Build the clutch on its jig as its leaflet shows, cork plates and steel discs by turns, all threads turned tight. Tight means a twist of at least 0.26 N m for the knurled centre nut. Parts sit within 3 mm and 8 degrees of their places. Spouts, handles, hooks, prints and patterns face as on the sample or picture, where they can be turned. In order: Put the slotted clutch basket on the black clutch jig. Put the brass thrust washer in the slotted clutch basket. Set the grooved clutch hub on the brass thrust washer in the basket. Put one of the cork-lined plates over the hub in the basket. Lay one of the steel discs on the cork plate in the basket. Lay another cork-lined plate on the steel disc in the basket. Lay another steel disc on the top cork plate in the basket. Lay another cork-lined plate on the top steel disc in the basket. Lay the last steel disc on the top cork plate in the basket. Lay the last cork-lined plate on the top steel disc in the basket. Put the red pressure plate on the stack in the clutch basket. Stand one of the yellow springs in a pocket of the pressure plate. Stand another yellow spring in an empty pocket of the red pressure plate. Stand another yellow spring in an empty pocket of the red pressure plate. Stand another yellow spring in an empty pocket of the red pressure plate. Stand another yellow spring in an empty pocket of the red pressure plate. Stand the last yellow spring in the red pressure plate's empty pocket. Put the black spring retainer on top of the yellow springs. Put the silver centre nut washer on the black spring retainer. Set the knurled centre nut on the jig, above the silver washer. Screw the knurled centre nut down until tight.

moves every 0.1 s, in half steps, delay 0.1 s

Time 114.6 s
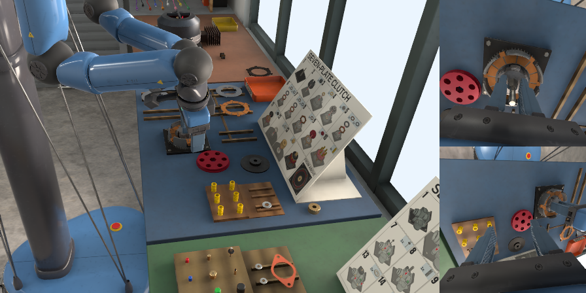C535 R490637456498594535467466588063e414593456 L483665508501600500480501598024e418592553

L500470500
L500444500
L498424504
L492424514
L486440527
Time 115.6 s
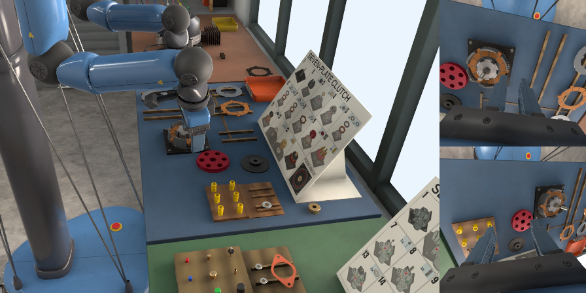C535 R490637456498594535467466588063e414593456 L474648525501600499480501598024e405593562

L456538592502500501500
L456538592
L456540594
L456540594
L456538592
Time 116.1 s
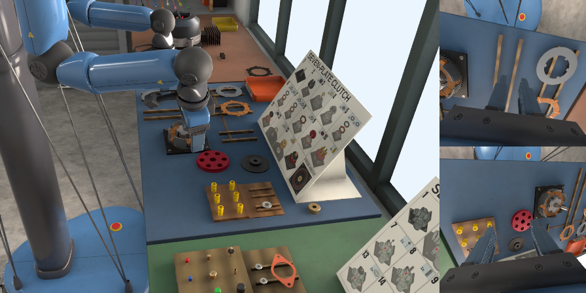C535 R490637456498594535467466588063e414593456 L460660554501600499480501598024e381589565

L459536587502502501500
L463532576
L475522554
L485514535
L495506517
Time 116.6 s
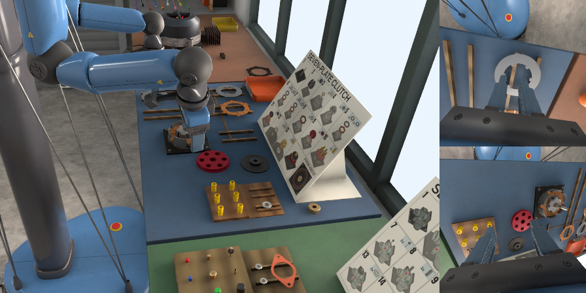C535 R490637456498594535467466588063e414593456 L451667571500600499481501598024e376587556

hold
hold
L500500500
L500502500
L500510500
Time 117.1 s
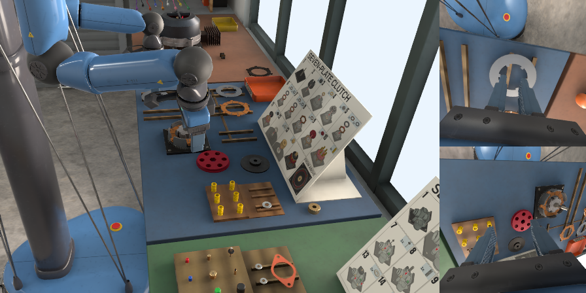C535 R490637456498594535467466588063e414593456 L451668572500600500481500598024e376587554

L500520500
L500526500
L500524500
L498514499
hold
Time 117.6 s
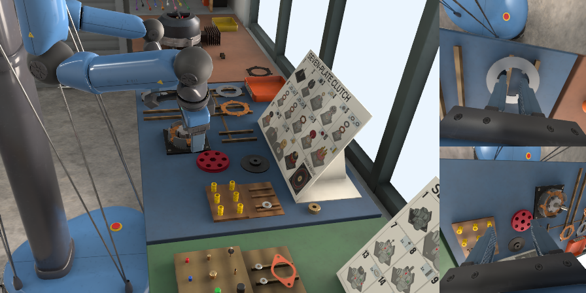C535 R490637456498594535467466588063e414593456 L451673572500600500481500598024e377588555

hold
L500502500500500500510
hold
hold
hold
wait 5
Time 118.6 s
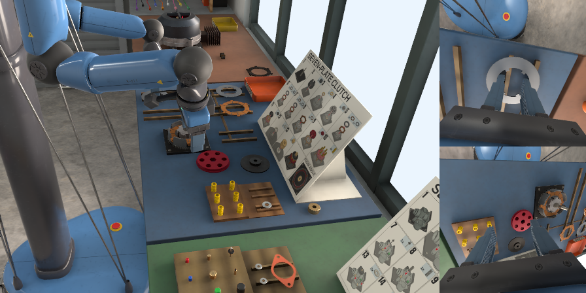C535 R490637456498594535467466588063e414593456 L451673572500600500481500598031e377588555

hold
L501496498
L502484496
L507468483
L516454463
L527450442
L537452424
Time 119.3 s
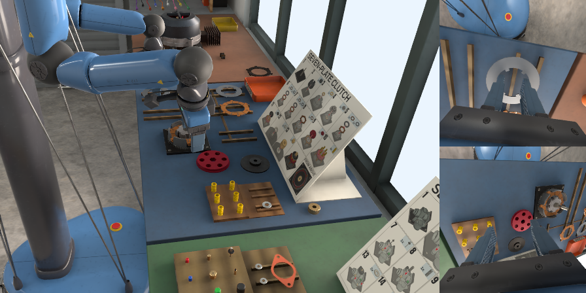C535 R490637456498594535467466588063e414593456 L453667568500600500481500598031e376588558

L542460416
L545466410
L546468409
L544470408
L544470408
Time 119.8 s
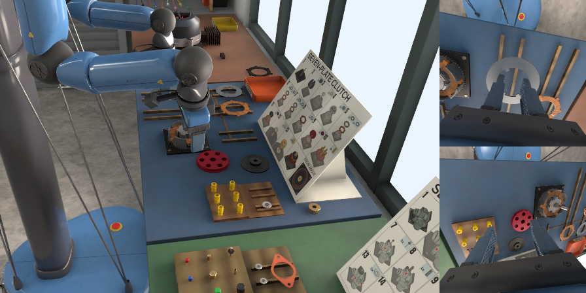C535 R490637456498594535467466588063e414593456 L464656545500600501481499598031e387591567

L544472408
L546472409
L546474409
L541484413
L535496428
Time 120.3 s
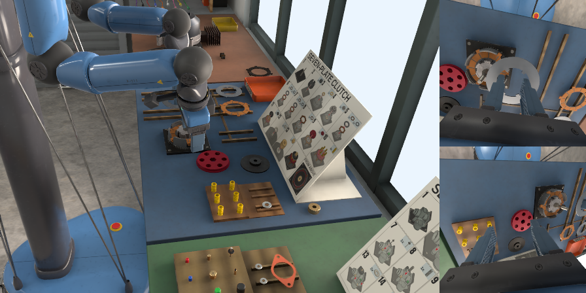C535 R490637456498594535467466588063e414593456 L477648520500600501481499598031e408593560

L524508449498498499500
L512516472
L504514491
L501506498
hold
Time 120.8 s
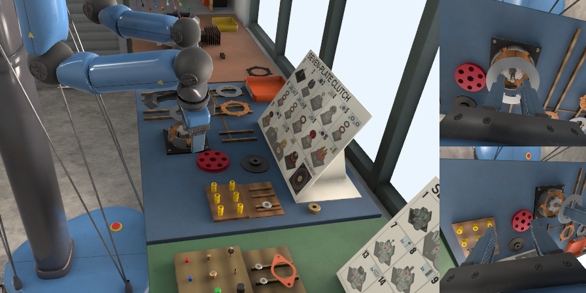C535 R490637456498594535467466588063e414593456 L483651507500600500480500598031e417592554

hold
hold
L500508500
L500518500
L500532500
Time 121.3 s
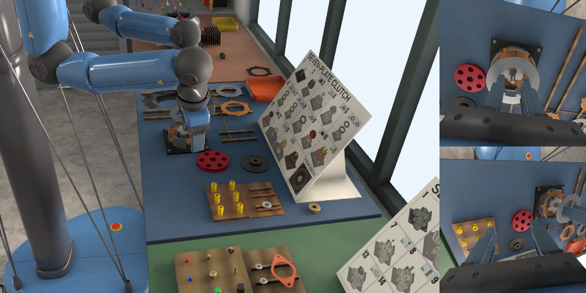C535 R490637456498594535467466588063e414593456 L483652507500600500480500598031e417592554

L500544500
L500546500
L500538500
L500526500
L500516500
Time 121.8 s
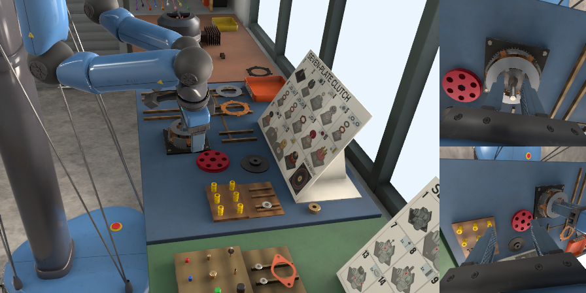C535 R490637456498594535467466588063e414593456 L483663507500600500480500598031e418592553

hold
L499502502
L497500501
hold
hold
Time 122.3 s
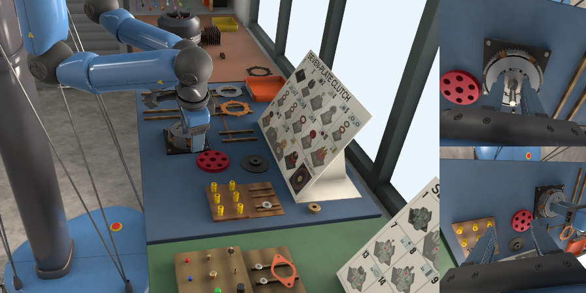C535 R490637456498594535467466588063e414593456 L483665508501600500480500598031e418592553

hold
L500498500499500502490
L500498500499500502490
L500500500500500500490
L500500500
L500500500500500500504
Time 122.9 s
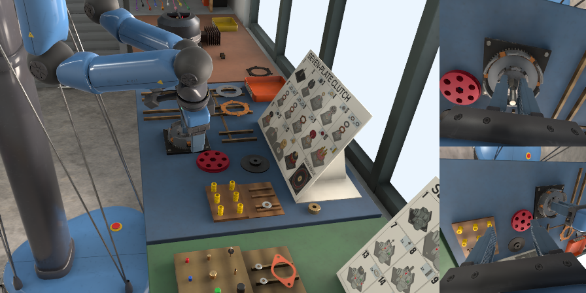C535 R490637456498594535467466588063e414593456 L483665508500600500480500598021e418592553

hold
L500494500
L500482500
L499462502
L499440502
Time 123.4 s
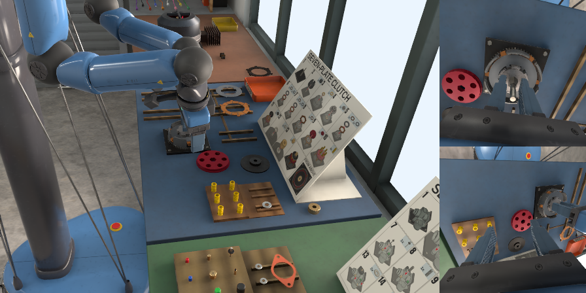C535 R490637456498594535467466588063e414593456 L483662508500600500480500598025e418592553

L504428506
L512424514
L522440525
L534464538
L544494554
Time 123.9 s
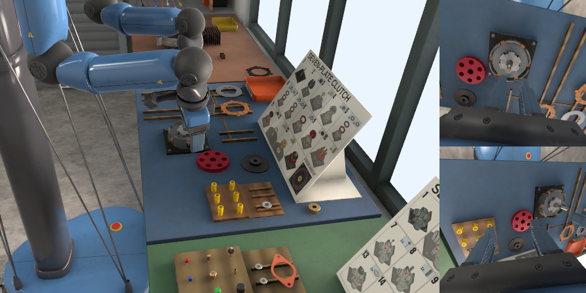C535 R490637456498594535467466588063e414593456 L486644512500600499480501598025e418592554

L554520567
L556536572
L557542570
L557544570
L556544572
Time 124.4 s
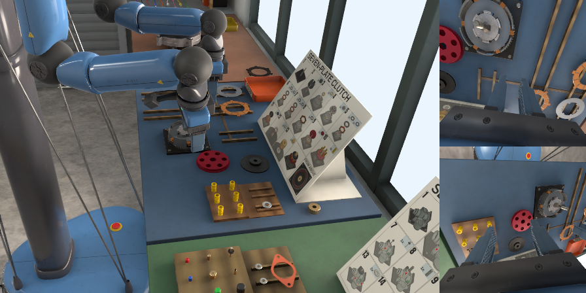C535 R490637456498594535467466588063e414593456 L501652531499600499480501598025e424591555

L557544570
L559544571
L554542567
L548536560
L539528547
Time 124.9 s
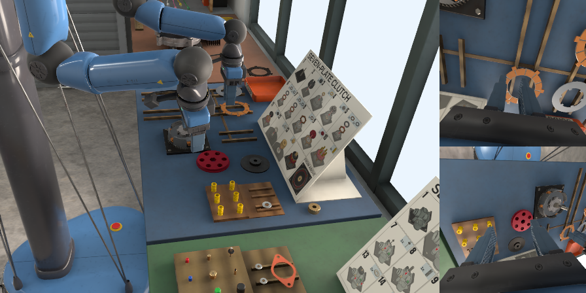C535 R490637456498594535467466588063e414593456 L516664550499600499480501598025e437587558

L524518530
L513508516
hold
hold
L498500499
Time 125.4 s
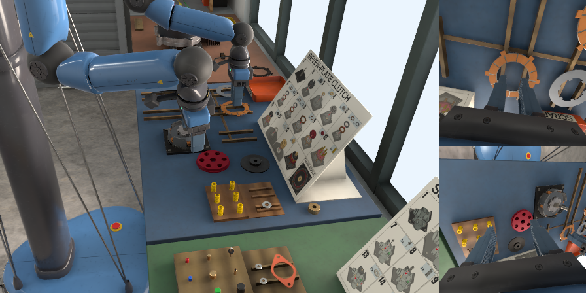C535 R490637456498594535467466588063e414593456 L521667556500600499480501598025e445584560

hold
L500506500
L498516499
L498522499
L500524500
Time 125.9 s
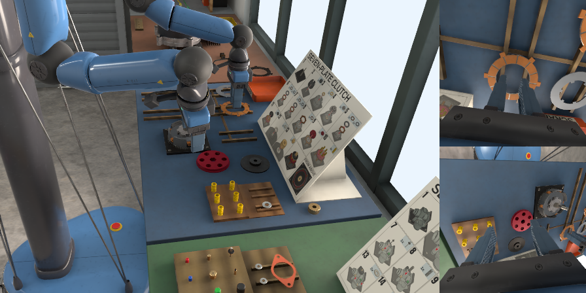C535 R490637456498594535467466588063e414593456 L521670556500600500480500598025e445584560

L500518500
L500508500
hold
hold
L500500500500500500519
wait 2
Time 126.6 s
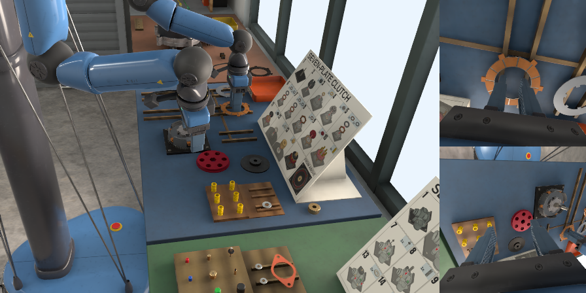C535 R490637456498594535467466588063e414593456 L521673556500600500480500598025e447583560

hold
hold
hold
L500494500
L498482499
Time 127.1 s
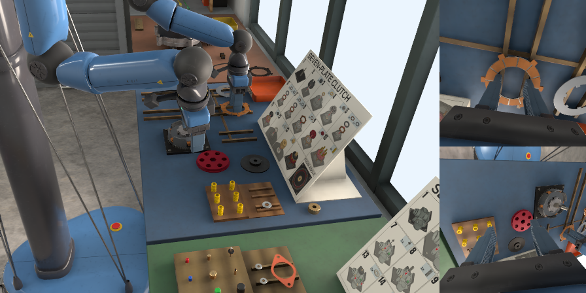C535 R490637456498594535467466588063e414593456 L521673556500600500480500598041e447583560

L490464487
L476446470
L461440453
L449444437
L438452426
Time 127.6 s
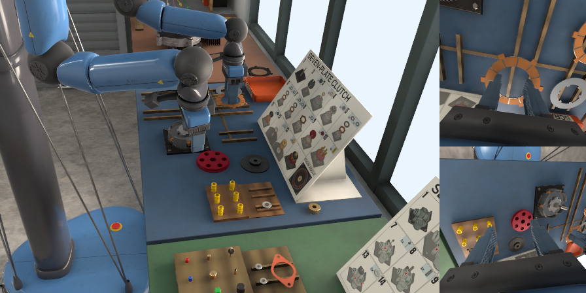C535 R490637456498594535467466588063e414593456 L515661548500600500480500598041e438587558

L436462421
L434468420
L432470419
L433474417
L433476417
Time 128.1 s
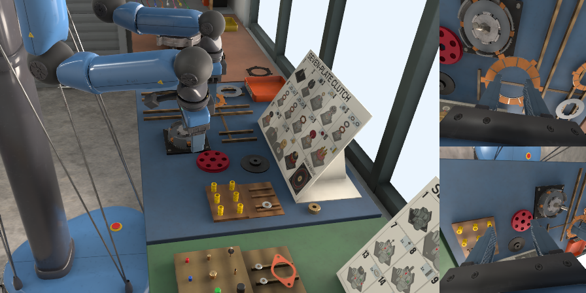C535 R490637456498594535467466588063e414593456 L497650526500600500480500598041e423591555

L437484423
L447496432
L460508450
L479516474
L491518490
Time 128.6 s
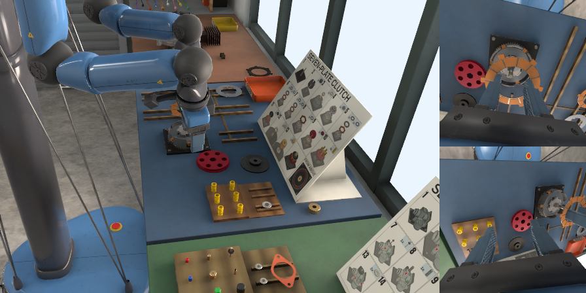C535 R490637456498594535467466588063e414593456 L483649508500600500480500598041e417592554

hold
hold
hold
L500506500
L500518500
